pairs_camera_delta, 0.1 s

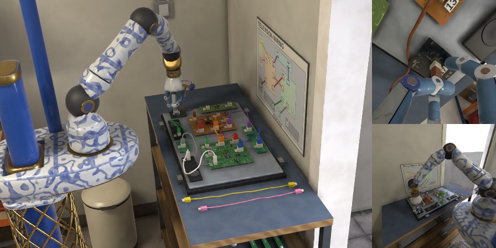R -35 -64 2168, 9 89 44, -93 24 -29, 34, tips 0 22 123, 23 13 146, -23 13 147. Base. Camera 1053, -6 -87 -49

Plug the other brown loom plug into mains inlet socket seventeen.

position x=+0 y=+6 z=+1 rotation rx=-0.2 ry=-0.1 rz=+0.2 grip=-2 thumb thumb_x=+0 thumb_y=+4 thumb_z=-10 index index_x=+0 index_y=+0 index_z=+0 middle middle_x=+0 middle_y=+0 middle_z=+0 | base forward=+0 left=+0 turn_left=+0.0
